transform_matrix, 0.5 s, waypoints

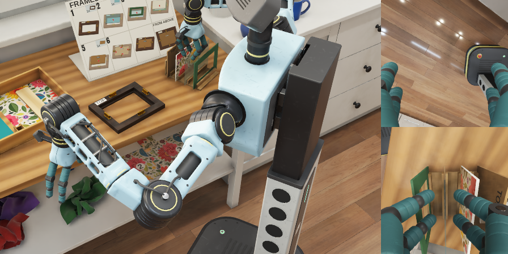R 404 -333 138, 0 0 -100, 99 -14 0, 23, tips 19 -20 131, 19 19 131, -19 19 131, -19 -19 131. L 350 469 269, 0 0 -100, 0 -100 0, 112, tips 19 66 131, 19 -66 131, -19 -66 131, -19 66 131. Base. Camera -332 1241 1371, 31 -67 -68, -89 -45 3
right matrix: 0.137 0.991 -0.001 0.404 0.991 -0.137 -0.002 -0.333 -0.002 -0.001 -1.000 0.138; gripper: 0.023; thumb: 0.019 -0.020 0.131; index: 0.019 0.019 0.131; middle: -0.019 0.019 0.131; ring: -0.019 -0.019 0.131
left matrix: 1.000 0.000 -0.002 0.350 0.000 -1.000 -0.001 0.469 -0.002 0.001 -1.000 0.269; gripper: 0.112; thumb: 0.019 0.066 0.131; index: 0.019 -0.066 0.131; middle: -0.019 -0.066 0.131; ring: -0.019 0.066 0.131
base: 0.000 0.000 0.000

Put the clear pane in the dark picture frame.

right matrix: 0.136 0.991 -0.004 0.405 0.991 -0.136 0.003 -0.333 0.003 -0.004 -1.000 0.127; gripper: 0.005; thumb: 0.019 -0.010 0.131; index: 0.019 0.010 0.131; middle: -0.019 0.010 0.131; ring: -0.019 -0.010 0.131
left matrix: 1.000 0.000 -0.001 0.350 0.000 -1.000 -0.001 0.469 -0.001 0.001 -1.000 0.269
base: 0.000 0.000 0.001
